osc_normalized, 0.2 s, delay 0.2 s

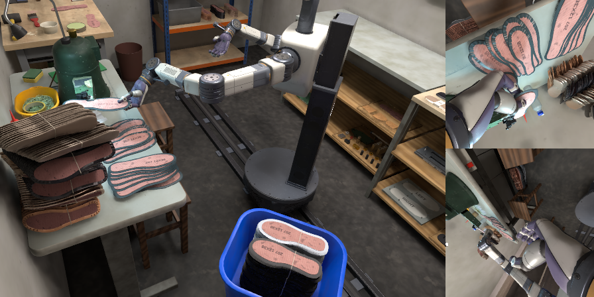R 519 -25 929, -3 95 31, 11 31 -94, 47, tips 15 16 124, 21 78 125, 4 77 125, -12 78 122, -27 80 110. L 601 640 907, 29 95 11, 0 -11 99, 0, tips 14 -36 125, 20 -51 126, 4 -52 124, -13 -50 122, -28 -50 110. Base. Camera -250 1540 1706, 30 -70 -65, -90 -44 6

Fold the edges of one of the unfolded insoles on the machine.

[0.000, 0.000, 0.000, 0.000, 0.000, 0.000, 0.02, 0.000, 0.000, 0.000, 0.000, 0.000, 0.000, 0.000, 0.000, 0.000, 0.000, 0.000, 0.000, 0.000, 0.000, 0.000, -0.046, -0.019, -0.001, -0.001, 0.000, -0.008, 1.00, 0.000, 0.000, 0.000, 0.000, 0.000, 0.000, 0.000, 0.000, 0.000, 0.000, 0.000, 0.000, 0.000, 0.000, 0.000, 0.000, 0.000, 0.000]
